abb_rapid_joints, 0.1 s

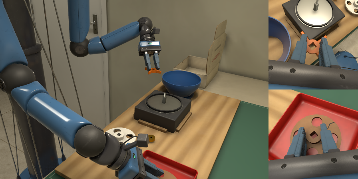R joints 4 19 66 43 -51 119, 681 -138 48, 61 50 -62, 63 -77 0, 32. L joints 44 -11 125 49 -103 111, 401 293 166, 55 -50 -67, -67 -75 0, 29. Torso joints 767. Base. Camera 882 -565 557, -50 74 -46, 82 57 2
T_ROB_R: MoveAbsJ [4.1,19.0,66.1,43.4,-51.4,119.1], vmax, fine, tool0;
T_ROB_R: g_MoveTo 32.2;
T_ROB_L: MoveAbsJ [43.6,-10.8,125.2,49.5,-102.9,111.5], vmax, fine, tool0;
T_ROB_L: g_MoveTo 28.5;
Set_torso [767.3];
Set_base [0.0,0.0,0.0];

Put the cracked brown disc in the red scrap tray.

T_ROB_R: MoveAbsJ [4.1,19.0,66.0,43.5,-51.4,119.0], vmax, fine, tool0;
T_ROB_R: g_MoveTo 58.2;
T_ROB_L: g_MoveTo 0.4;
Set_base [0.0,-0.1,0.0];
